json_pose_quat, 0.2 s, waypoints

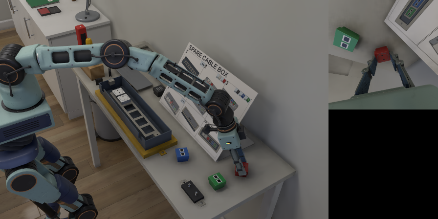R 626 -523 43, 29 -26 -92, 66 75 0, 44. Base. Camera -25 -1100 974, 39 67 -64, 87 -50 0
{"arm": {"position": [0.626, -0.523, 0.043], "rotation": [0.184, 0.348, 0.916, -0.073], "gripper": 0.044}, "base": [0.000, 0.000, 0.000]}

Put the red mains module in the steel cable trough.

{"arm": {"rotation": [0.184, 0.350, 0.916, -0.073], "gripper": 0.034}}
